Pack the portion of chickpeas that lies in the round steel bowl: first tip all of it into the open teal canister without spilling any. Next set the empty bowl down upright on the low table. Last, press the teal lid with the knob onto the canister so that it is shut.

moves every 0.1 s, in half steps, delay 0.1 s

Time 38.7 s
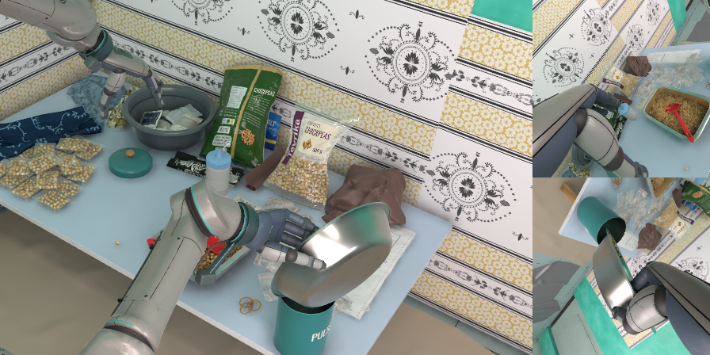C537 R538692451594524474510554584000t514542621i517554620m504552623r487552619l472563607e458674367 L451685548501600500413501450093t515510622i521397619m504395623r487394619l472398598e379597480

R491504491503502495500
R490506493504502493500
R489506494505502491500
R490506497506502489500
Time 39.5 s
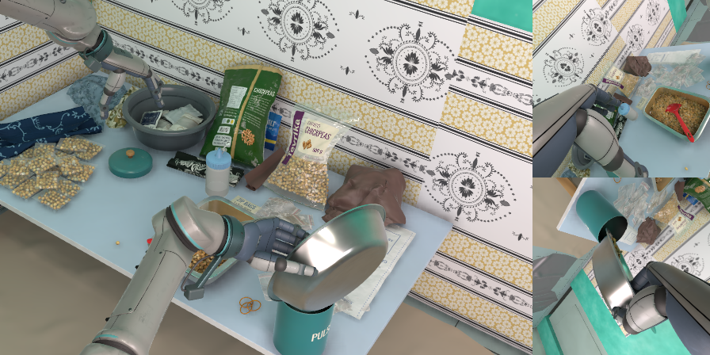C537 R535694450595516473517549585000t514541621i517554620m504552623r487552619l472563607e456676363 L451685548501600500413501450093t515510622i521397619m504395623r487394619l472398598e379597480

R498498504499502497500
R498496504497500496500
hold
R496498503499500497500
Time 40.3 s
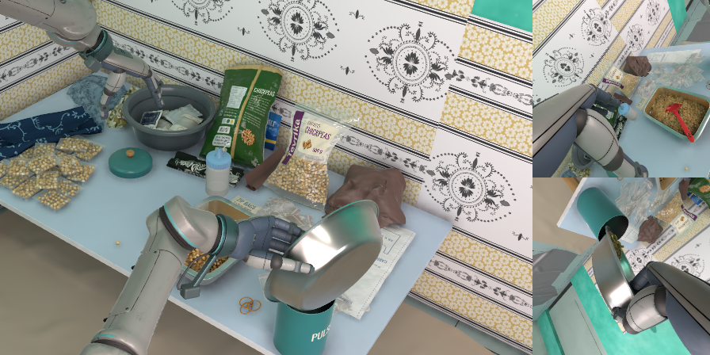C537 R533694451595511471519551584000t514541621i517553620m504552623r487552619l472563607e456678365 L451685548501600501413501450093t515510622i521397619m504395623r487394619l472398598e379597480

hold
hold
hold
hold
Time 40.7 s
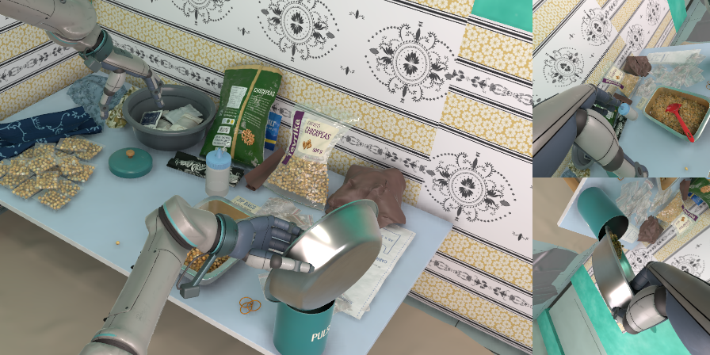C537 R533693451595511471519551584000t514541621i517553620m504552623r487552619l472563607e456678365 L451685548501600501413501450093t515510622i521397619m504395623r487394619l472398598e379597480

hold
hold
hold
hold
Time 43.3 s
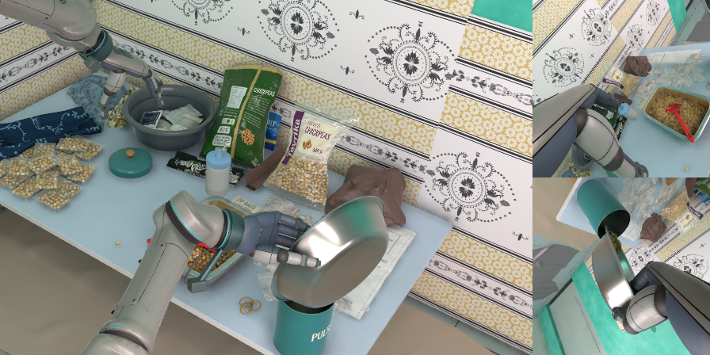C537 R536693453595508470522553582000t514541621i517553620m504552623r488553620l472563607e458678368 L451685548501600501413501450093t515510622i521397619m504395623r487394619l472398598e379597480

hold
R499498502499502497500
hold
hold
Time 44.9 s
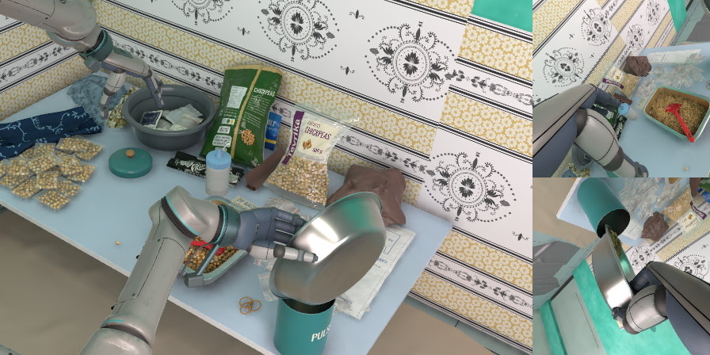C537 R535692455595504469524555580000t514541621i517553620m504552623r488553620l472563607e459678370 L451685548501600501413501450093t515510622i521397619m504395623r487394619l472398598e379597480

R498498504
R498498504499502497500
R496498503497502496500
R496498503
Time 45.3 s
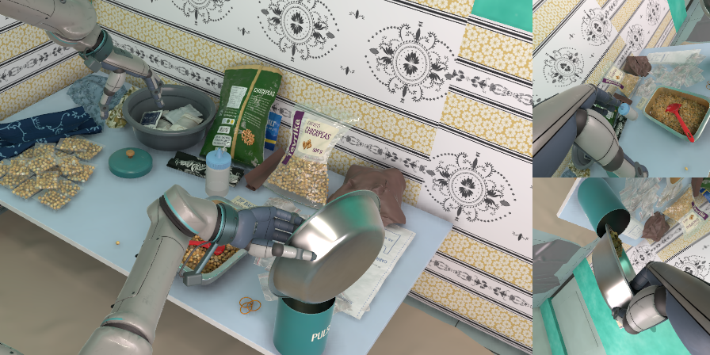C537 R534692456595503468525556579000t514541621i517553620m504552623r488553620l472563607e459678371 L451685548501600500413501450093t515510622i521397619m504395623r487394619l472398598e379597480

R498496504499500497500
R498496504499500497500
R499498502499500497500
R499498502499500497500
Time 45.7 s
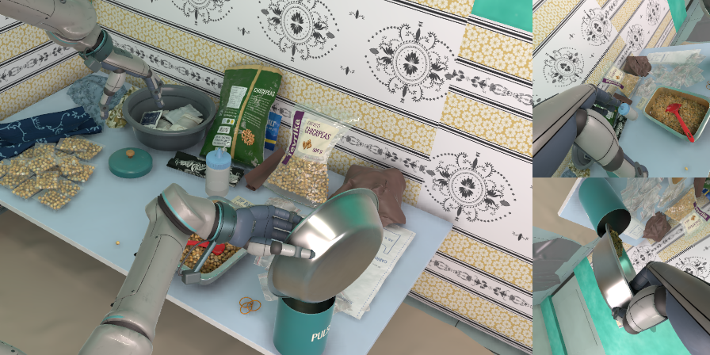C537 R534691456595501468526557578000t514541621i517553620m504552623r488553620l472563607e459678372 L451685548501600500413501450093t515510622i521397619m504395623r487394619l472398598e379597480

R499498502499500497500
R497498501
Re498508504
hold
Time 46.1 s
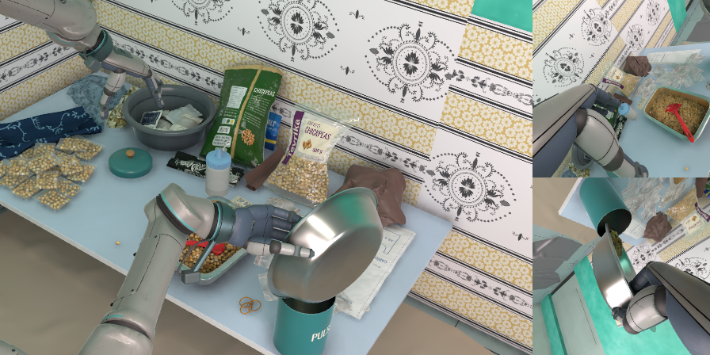C537 R534691456595500468527557578000t514541621i517553620m504552623r488553620l472563607e459679372 L451685548501600500413501450093t515510622i521397619m504395623r487394619l472398598e379597480

hold
R503496499
R505496498
R506494497
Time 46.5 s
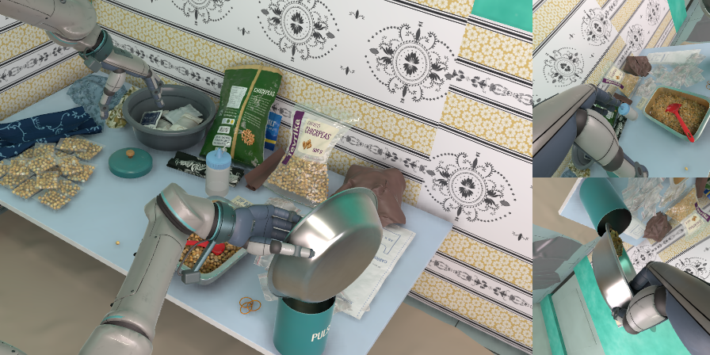C537 R534691456595500468527557578000t514541621i517553620m504552623r488553620l472563607e459679372 L451685548501600500413501450093t515510622i521397619m504395623r487394619l472398598e379597480

R507494495
R505494496501502498500
R501496498499502497500t503536477m502478486
R499498502
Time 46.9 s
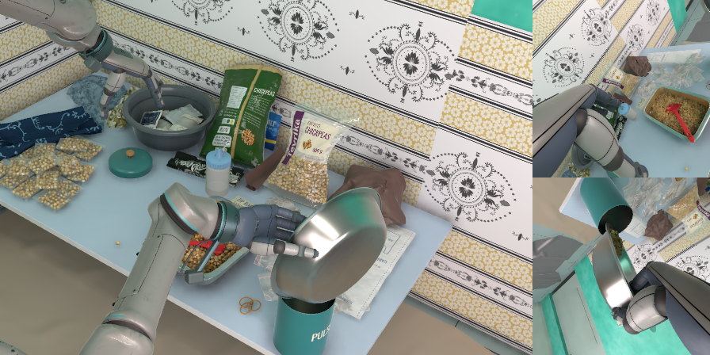C537 R535690456594499467528557577000t514541621i517553620m504552623r488553620l472563607e459678372 L451685548501600500413501450093t515510622i521397619m504395623r487394619l472398598e379597480

R499498502499500497500
R499498502
R498498504499500497500
R498498504
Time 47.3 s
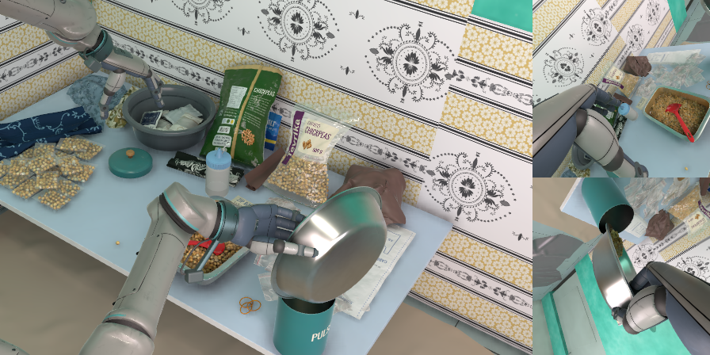C537 R535690456594498467528558577000t514541621i517553620m504552623r488553620l472563607e459678373 L451685548501600500413501450093t515510622i521397619m504395623r487394619l472398598e379597480

R496498503499502497500
R497498501499502497500
R499498502499500497500
R499498502499500497500
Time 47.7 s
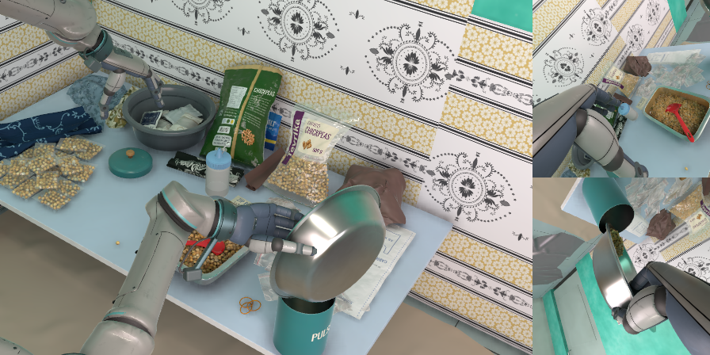C537 R534690456594496466529558576000t514541621i517553620m504552623r488553620l472563607e460679374 L451685548501600500413501450093t515510622i521397619m504395623r487394619l472398598e379597480

R496498503500500496500
R496498503500502496500
R499498502499502497500
R499498502498500499500
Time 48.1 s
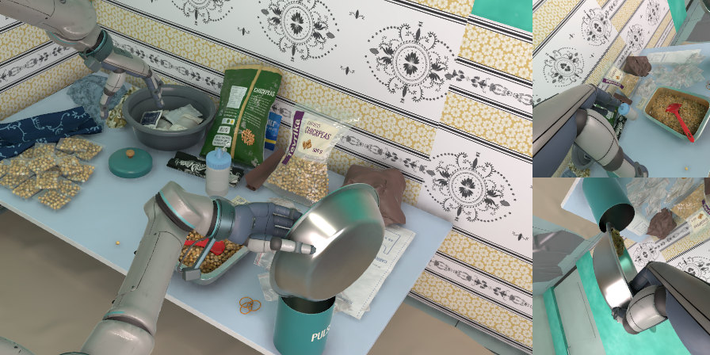C537 R534690457594494466531558575000t514541621i517553620m504552623r488553620l472563607e460679374 L451685548501600501413501450093t515510622i521397619m504395623r487394619l472398598e379597480

R498498504499500497500
R498498504499500497500
R499500502499500497500
hold
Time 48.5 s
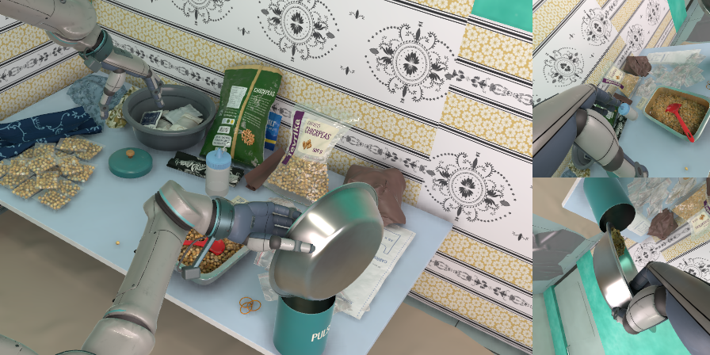C537 R534689458594493466531559574000t514541621i517553620m504552623r488553620l472563607e460679375 L451685548501600500413501450093t515510622i521397619m504395623r487394619l472398598e379597480

R498498499
hold
hold
hold
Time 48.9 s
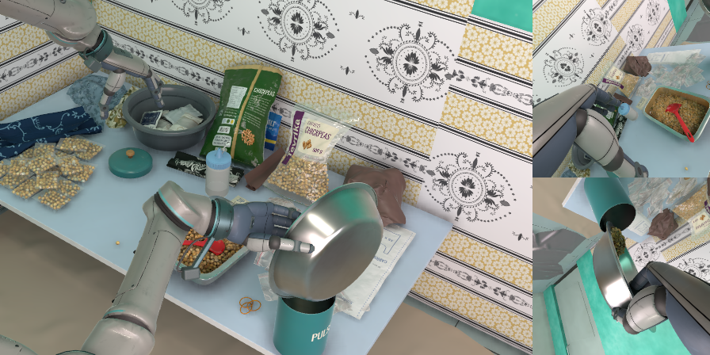C537 R534689457594493466532559574000t514541621i517553620m504552623r488553620l472563607e460679375 L451685548501600500413501450093t515510622i521397619m504395623r487394619l472398598e379597480

hold
hold
hold
hold
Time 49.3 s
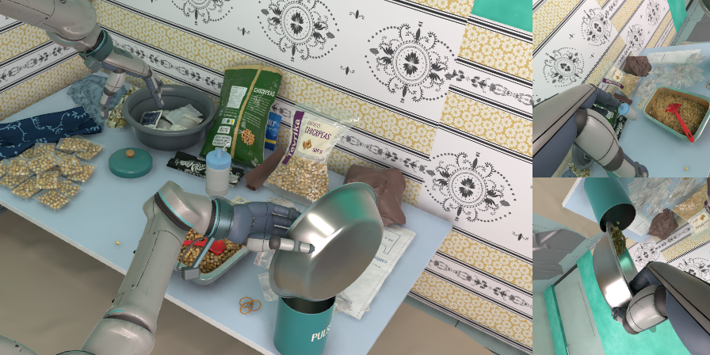C537 R534689457594493466532559574000t514541621i517553620m504552623r488553620l472563607e460679375 L451685548501600500413501450093t515510622i521397619m504395623r487394619l472398598e379597480

hold
hold
hold
hold
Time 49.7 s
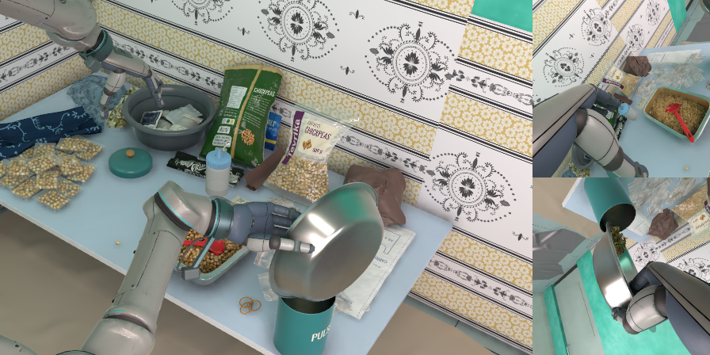C537 R534689457594493466532559574000t514541621i517553620m504552623r488553620l472563607e460679375 L451685548501600500413501450093t515510622i521397619m504395623r487394619l472398598e379597480

hold
hold
hold
hold
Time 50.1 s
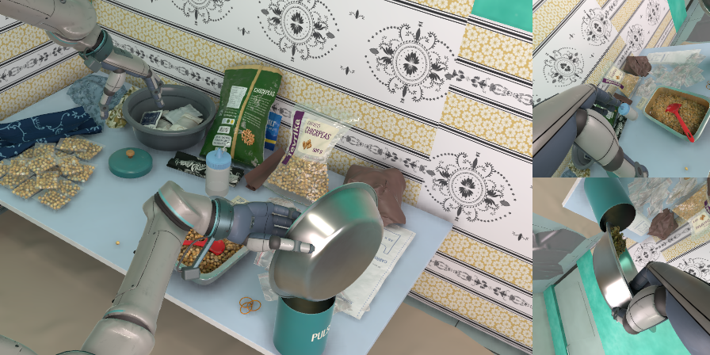C537 R534689457594493466532559574000t514541621i517553620m504552623r488553620l472563607e460679375 L451685548501600500413501450093t515510622i521397619m504395623r487394619l472398598e379597480

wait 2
R501498498
hold
R501498498
R500498500499502497500
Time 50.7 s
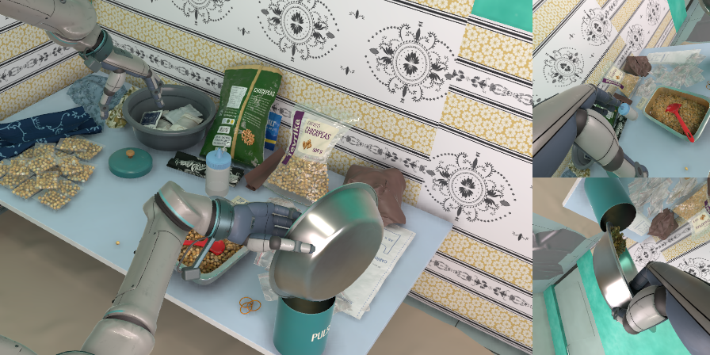C537 R534689457594493466532559574000t514541621i517553620m504552623r488553620l472563607e460679375 L451685548501600500413501450093t515510622i521397619m504395623r487394619l472398598e379597480

Re500506504
R499498502
R499498502499500497500
hold
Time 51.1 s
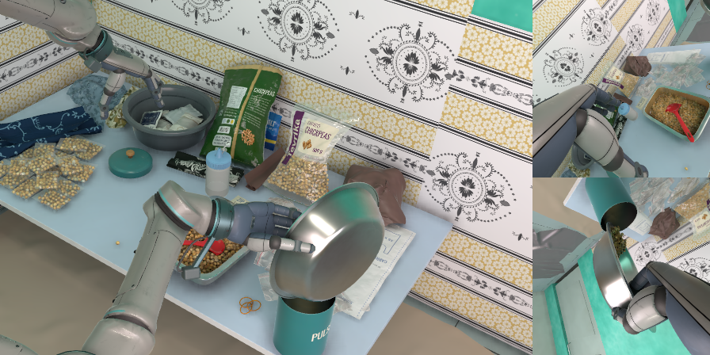C537 R534689457593492465533560573000t514541621i517553620m504552623r488553620l472563607e460680375 L451685548501600500413501450093t515510622i521397619m504395623r487394619l472398598e379598480

R499498502499502497500
R497498501499502497500
R496498503
R498500504499500497500
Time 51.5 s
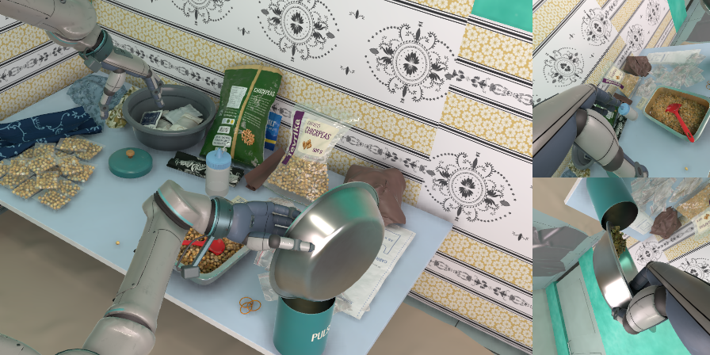C537 R534689458593490464534560572000t514541621i517553620m504552623r488553620l472563607e460680376 L451685548501600500413501450093t515510622i521397619m504395623r487394619l472398598e379598480

R498500504
R499498502500502496500
R497498501m502479486r501494497
R497498501499500497500
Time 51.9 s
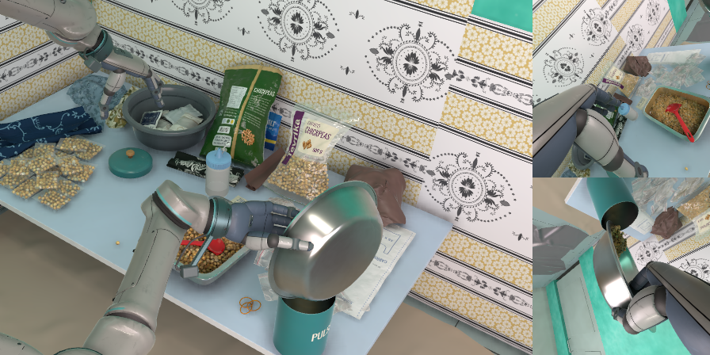C537 R533689458593488464536560571000t514541621i517553620m504552623r488553620l472563607e460680377 L451685548501600501413501450093t515510622i521397619m504395623r487394619l472398598e379598480

R499498502499500497500
R499498502499502497500
R499498502499502497500
R499500502
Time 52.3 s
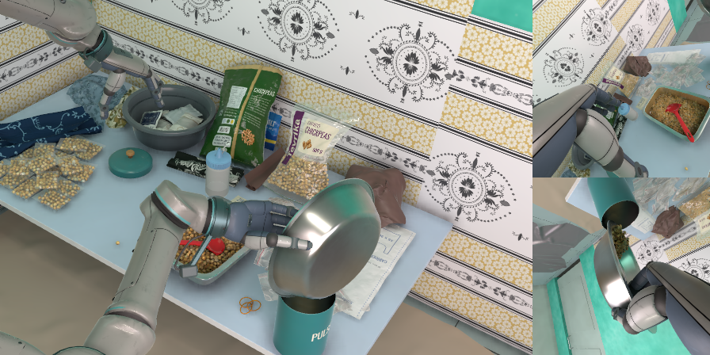C537 R533689459592487463537561570000t514541621i517553620m504552623r488552619l472563607e460680378 L451685548501600501413501450093t515510622i521397619m504395623r487394619l472398598e379598480

R499498502499500497500
hold
hold
hold
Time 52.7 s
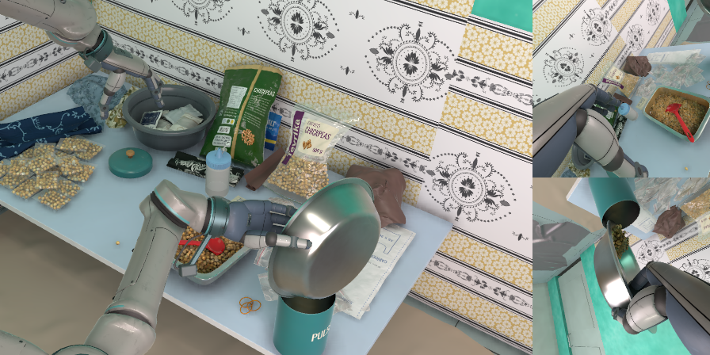C537 R533689459592485463538561570000t514541621i517553620m504552623r488552619l472563607e460680378 L451685548501600500413501450093t515510622i521397619m504395623r487394619l472398598e379598480

R501502498
R502504496
R503504495
R504504497
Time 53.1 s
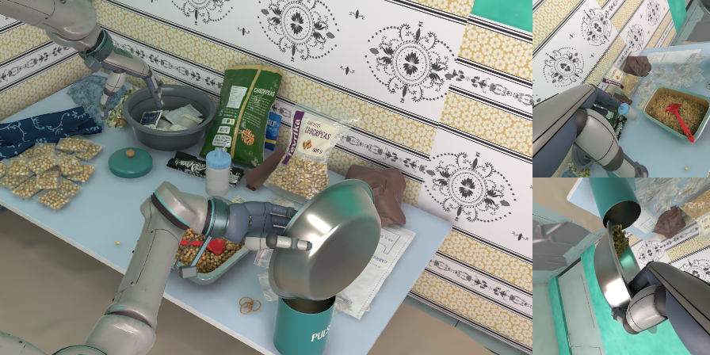C537 R533689458592485463538561570000t514541621i517553620m504552623r488552619l472563607e460680378 L451685548501600500413501450093t515510622i521397619m504395623r487394619l472398598e379598480

hold
hold
R497498501499500497500
hold
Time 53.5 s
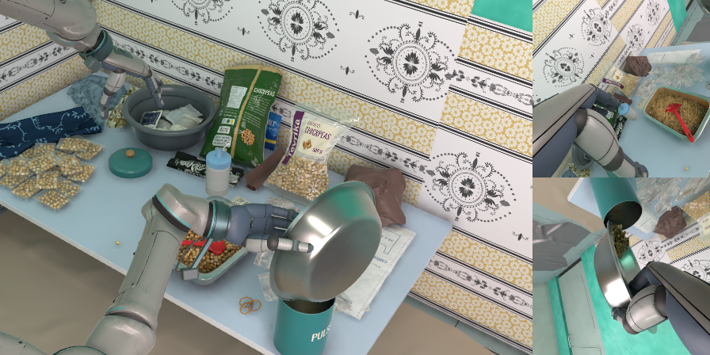C537 R533690458592485463538561570000t514541621i517553620m504552623r488552619l472563607e460680378 L451685548501600500413501450093t515510622i521397619m504395623r487394619l472398598e379598480

R498498504499502497500
hold
R497498501499500497500m502479487r500496498
R497498501500500496500
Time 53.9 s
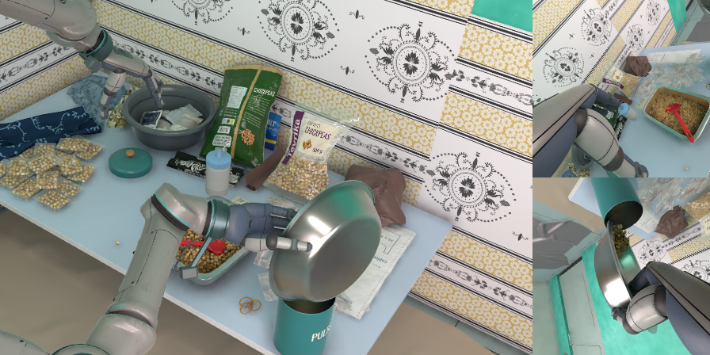C537 R533690459591484463539562568000t514541621i517553620m504552623r488552619l472563607e460681379 L451685548501600500413501450093t515510622i521397619m504395623r487394619l472398598e379598480

R498498504
R498498504499500497500
hold
R497498501499500497500e498508504
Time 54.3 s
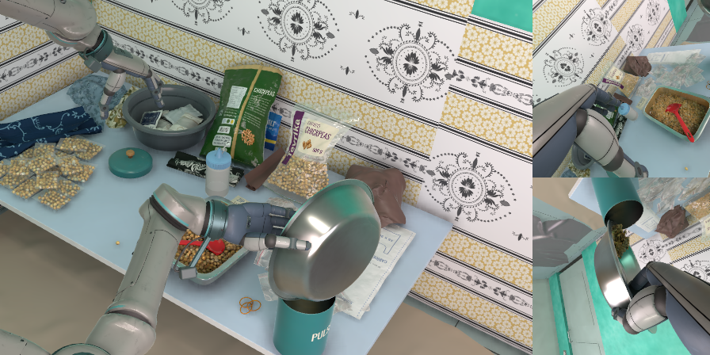C537 R533690459591482463540562568000t514541621i517553620m504552623r487552619l472563607e460681379 L451685548501600500413501450093t515510622i521397619m504395623r487394619l472398598e379598480

R498498504499502497500
R498500504499502497500
R499498502499500497500
R497498501499500497500
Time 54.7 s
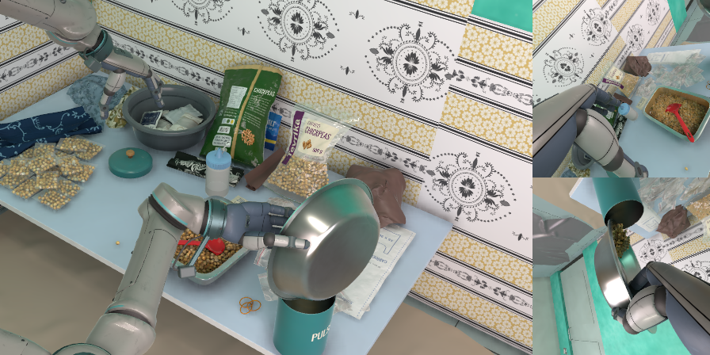C537 R532690460591480462541562567000t514541621i517553620m504552623r487552619l472563607e460682380 L451685548501600500413501450093t515510622i521397619m504395623r487394619l472398598e379597481

R497498501499500497500
R498498504499500497500e503494504
R498498504499502497500e505484503
R499498502499502497500e504488505
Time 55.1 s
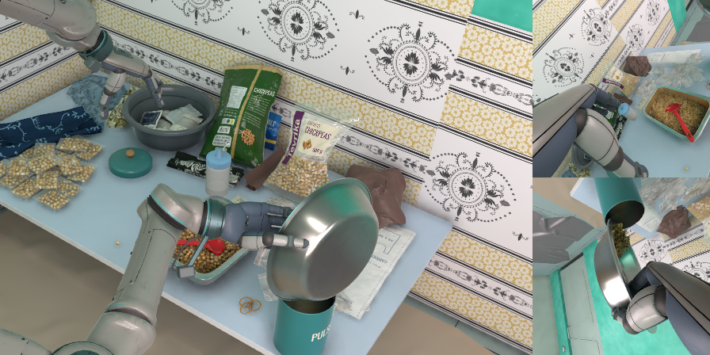C537 R532689460590479463542562566000t514541621i517553620m504552623r487552619l472563607e461681380 L451685548501600500413501450093t515510622i521397619m504395623r487394619l472398598e379597481

R499498502499500497500r501497499e502494501
R497500501499500497500
R497498501499500497500
R498498504499500497500e503490504
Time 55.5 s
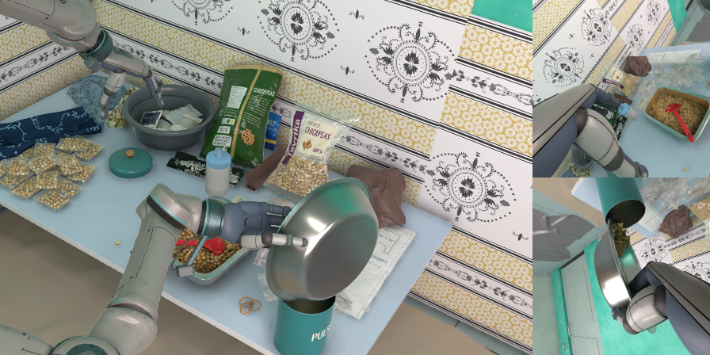C537 R531690460590477462543563565000t514541621i517553620m504552623r487553619l472563607e461680381 L451685548501600500413501450093t515510622i521397619m504395623r487394619l472398598e379598480

R498498504e504484505
R499498502499500497500e504486502
hold
R500498500
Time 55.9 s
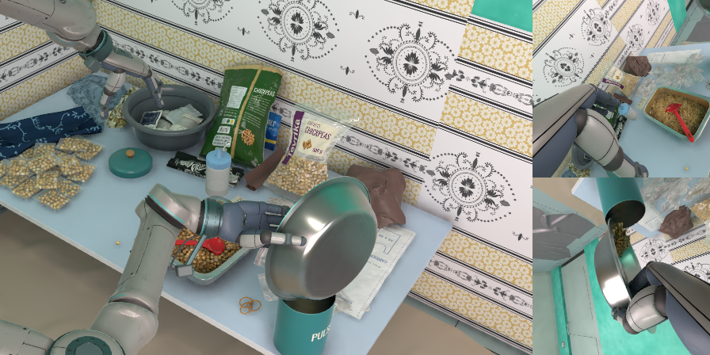C537 R531689461590476463544563564000t514541621i517553620m504552623r487553619l472563607e462677382 L451685548501600500413501450093t515510622i521397619m504395623r487394619l472398598e379597481

R497500501501502498500
hold
R500498500501500498500
hold
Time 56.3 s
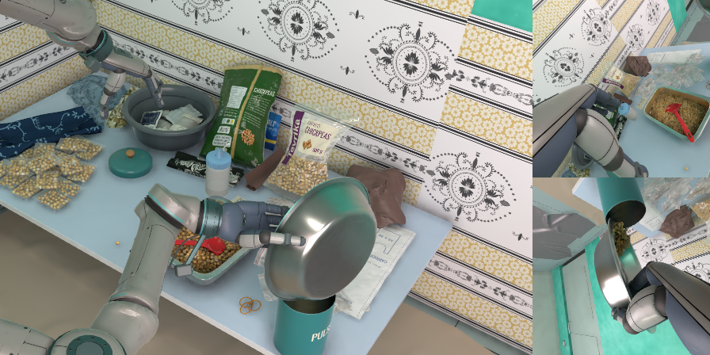C537 R531689461589475462545563564000t514541621i517553620m504552623r487553619l472563607e462677382 L451685548501600500413501450093t515510622i521397619m504395623r487394619l472398598e379597480

hold
R501500498
R503500495504500502500
R505498491506500501500
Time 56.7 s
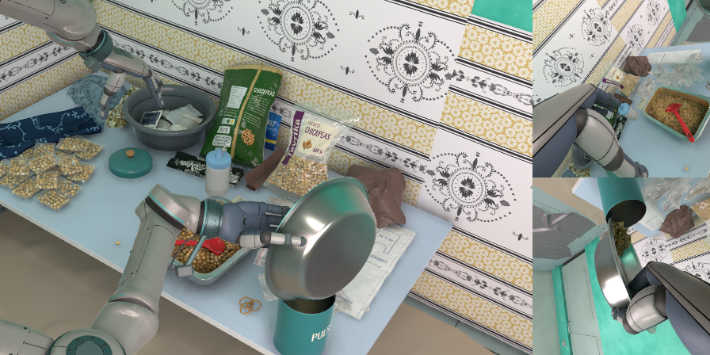C537 R531690461589476462544563564000t514541621i517553620m504552623r487553619l472563607e462677381 L451685548501600500413501450093t515510622i521397619m504395623r487394619l472398598e379597480

R504498488506500501500
R504502488507500499500
R504504488508500498500
R502504488511500497500
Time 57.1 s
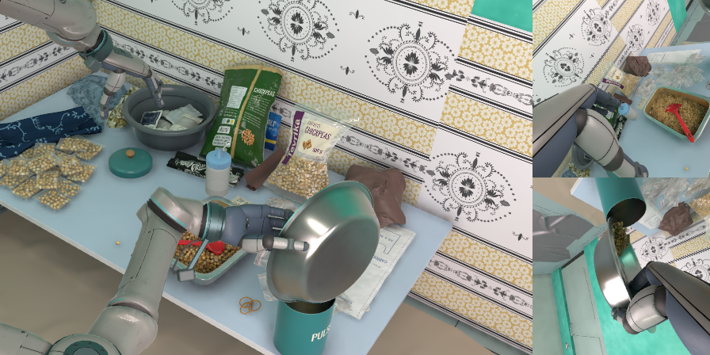C537 R532690458589478461544560567000t514541621i517553620m504552623r487553619l472563607e461677380 L451685548501600500413501450093t515510622i521397619m504395623r487394619l472398598e379597480

R502504488511500497500
R502504488509500496500
R500506491507500495500
R498506495508500493500
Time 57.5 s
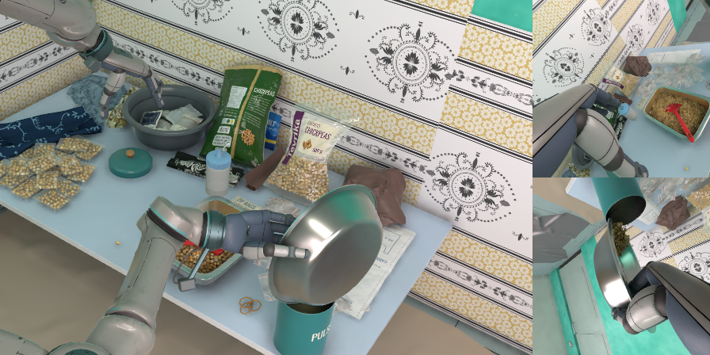C537 R533691456589479460545555571000t514541621i517553620m504552623r487553619l472563607e461677377 L451685548501600500413501450093t515510622i521397619m504395623r487394619l472398598e379597480

R497506496507500492500
R498506499507500492500e501494498
R498504499506500494500
R498502499506500494500e502492501
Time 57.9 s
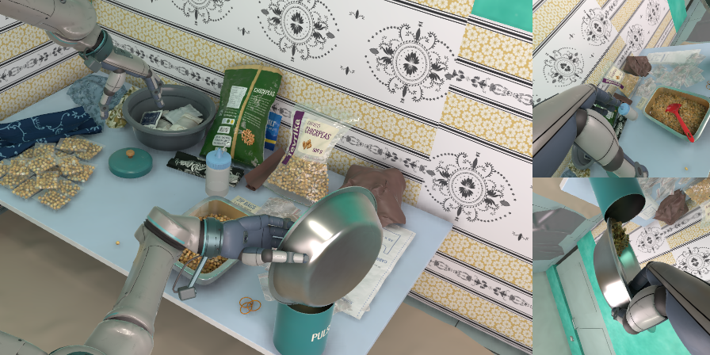C537 R532693455588477459547549573000t514541621i517553620m504553623r487553619l472563607e461677376 L451685548501600500413501450093t515510622i521397619m504395623r487394619l472398598e379597480

R498502499e502492501
R500500500502500496500e502492501
hold
hold
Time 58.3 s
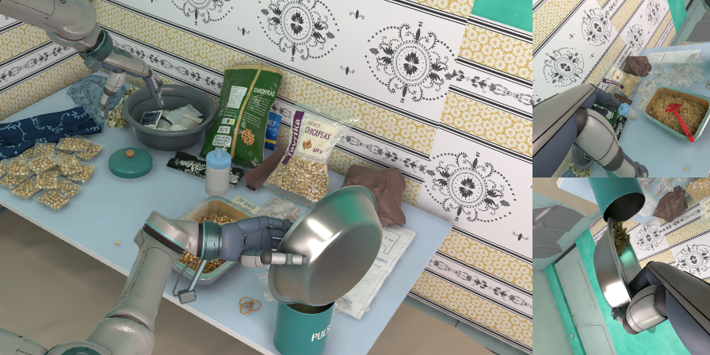C537 R532693455588476458548547574000t514541621i517553620m504553623r487553619l472563607e461676376 L451685548501600501413501450093t515510622i521397619m504395623r487394619l472398598e379597481

hold
hold
R498498499
R497500496502500496500e501492498
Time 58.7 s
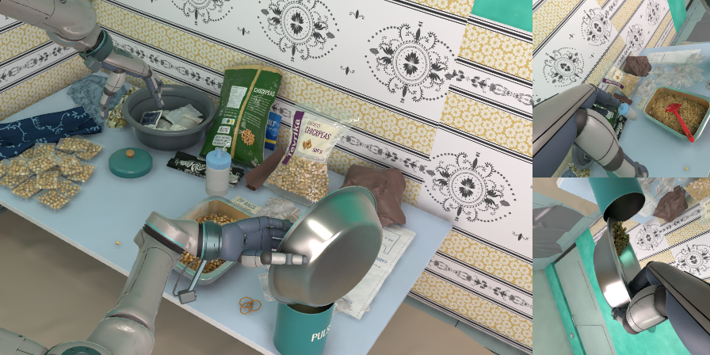C537 R532693455588476458548547574000t514541621i517553620m504553623r487553619l472563607e461676376 L451685548501600500413501450093t515510622i521397619m504395623r487394619l472398598e379597481

R497502496503500495500e503486499
R496502498505500496500e502492501
R496504498505500496500e501498503
R496504498506500494500e502492501
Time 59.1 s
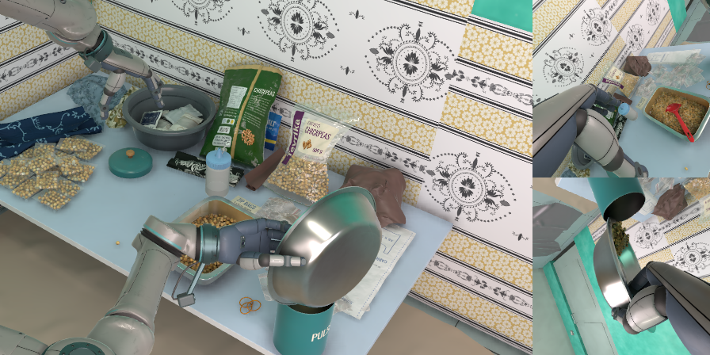C537 R531694454587474458549544575000t514541621i517552620m504553623r487553619l472563607e461674376 L451685548501600501413501450093t515510622i521397619m504395623r487394619l472398598e379597480

Re503492504
R498502499503500495500t503537476m502479487r500495498
hold
hold
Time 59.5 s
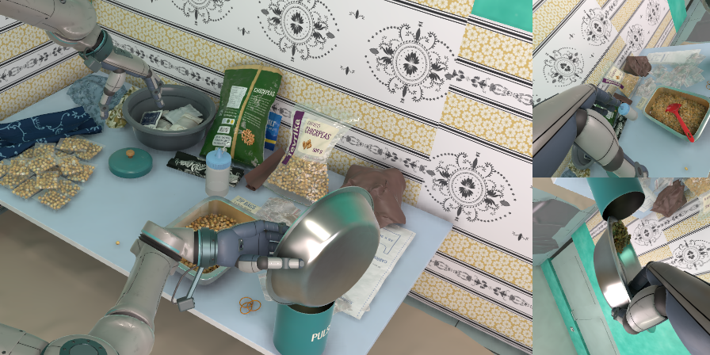C537 R531695454586472457551541576000t514541621i518552620m504553623r487553619l472563607e461673376 L451685548501600500413501450093t515510622i521397619m504395623r487394619l472398598e379598480

hold
hold
R500498500
hold
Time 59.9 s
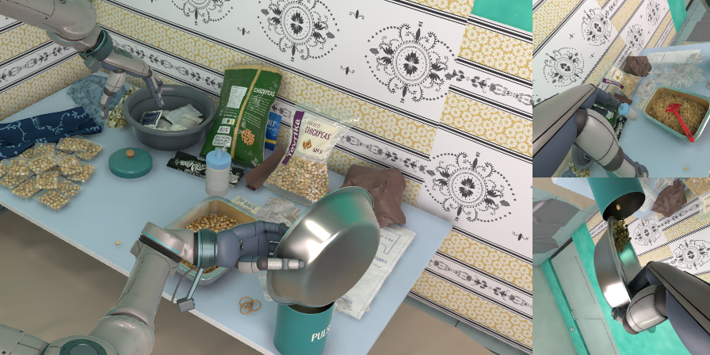C537 R531695454586472457551541576000t514541621i517552620m504552623r487553619l472563607e461673376 L451685548501600501413501450093t515510622i521397619m504395623r487394619l472398598e379598480

hold
hold
hold
hold
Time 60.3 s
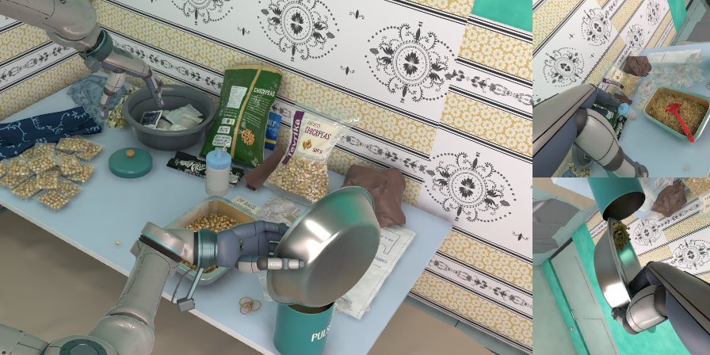C537 R531695454586472457551541576000t514541621i517552620m504552623r487553619l472563607e461673376 L451685548501600500413501450093t515510622i521397619m504395623r487394619l472398598e379598480

hold
hold
hold
hold
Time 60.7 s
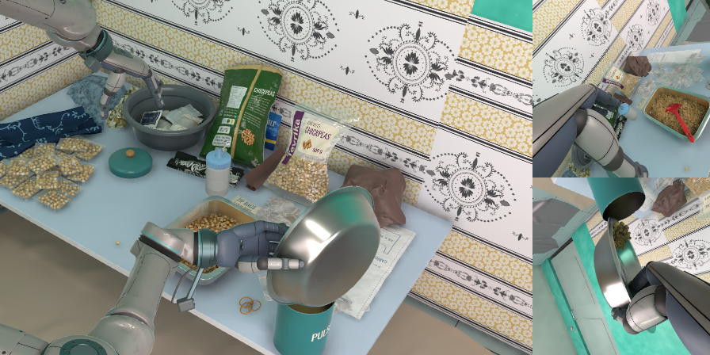C537 R531695454586472457551541576000t514541621i517552620m504552623r487552619l472563607e461673376 L451685548501600500413501450093t515510622i521397619m504395623r487394619l472398598e379598480

hold
hold
hold
hold
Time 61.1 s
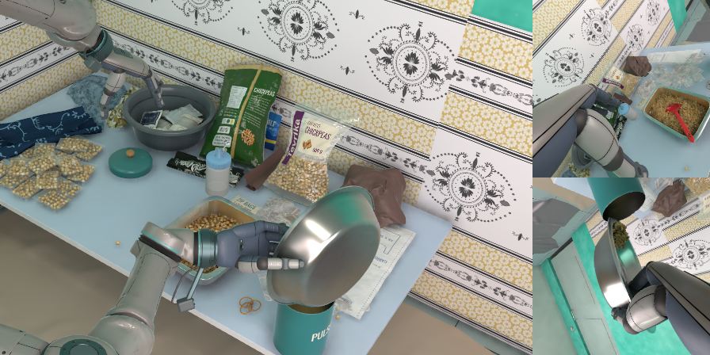C537 R531695454586472457551541576000t514541621i517552620m504552623r487552619l472563607e461673376 L451685548501600500413501450093t515510622i521397619m504395623r487394619l472398598e379598480

hold
hold
hold
hold
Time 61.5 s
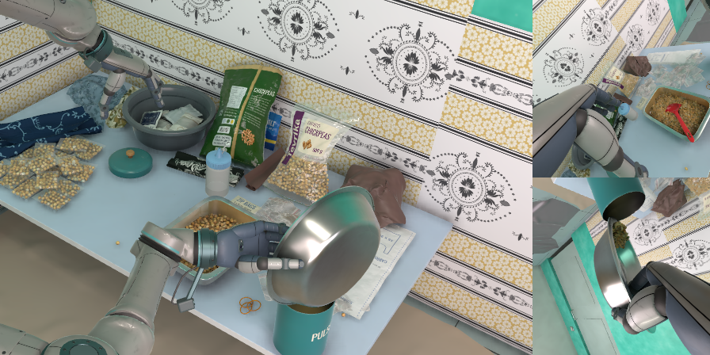C537 R531695454586472457551541576000t514541621i517552620m504552623r487552619l472563607e461673376 L451685548501600500413501450093t515510622i521397619m504395623r487394619l472398598e379598480

hold
hold
R503496504499500502500e503486506
R506492506495500504500e505474507
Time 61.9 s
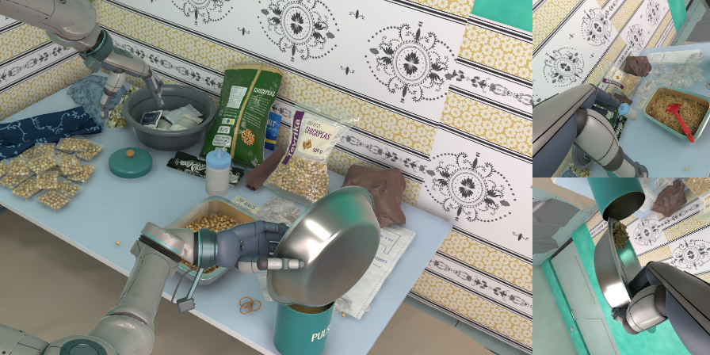C537 R531695454586473457551542576000t514541621i517553620m504552623r487552619l472563607e461673376 L451685548501600501413501450093t515510622i521397619m504395623r487394619l472398598e379598480

R507488508493500508500e504476509
R509488509493500510500e504476509
R510486510490500510500e504478509
R512486511489500512500
